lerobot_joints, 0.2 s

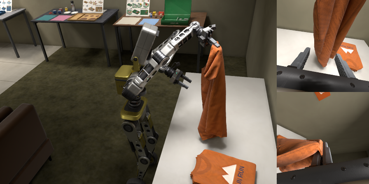R joints 141 -20 -120 27 77 -97 -16, 556 -62 1514, 70 -66 -27, 11 -27 96, 3. L joints 132 12 -102 132 61 -86 118, 393 -12 1204, 87 -11 -47, -13 -99 -1, 68. Torso joints 477. Base. Camera 573 -1414 2133, -30 77 -57, 95 31 -9
{"right_j1.pos": 140.9, "right_j2.pos": -19.7, "right_j3.pos": -119.7, "right_j4.pos": 27.1, "right_j5.pos": 76.8, "right_j6.pos": -97.1, "right_j7.pos": -16.0, "right_grip.pos": 2, "left_j1.pos": 131.6, "left_j2.pos": 12.3, "left_j3.pos": -102.4, "left_j4.pos": 132.1, "left_j5.pos": 61.0, "left_j6.pos": -85.8, "left_j7.pos": 117.8, "left_grip.pos": 62, "t1.pos": 477.2, "forward.pos": 0.0, "left.pos": 0.0, "turn_left.pos": 0.0}

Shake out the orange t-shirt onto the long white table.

{"right_j1.pos": 140.9, "right_j2.pos": -19.9, "right_j3.pos": -119.8, "right_j4.pos": 26.7, "right_j5.pos": 76.8, "right_j6.pos": -96.9, "right_j7.pos": -16.1, "right_grip.pos": 0, "left_j1.pos": 131.6, "left_j2.pos": 10.6, "left_j3.pos": -102.3, "left_j4.pos": 131.1, "left_j5.pos": 60.8, "left_j6.pos": -87.0, "left_j7.pos": 119.2, "left_grip.pos": 62, "t1.pos": 477.2, "forward.pos": -0.2, "left.pos": 0.0, "turn_left.pos": 0.0}
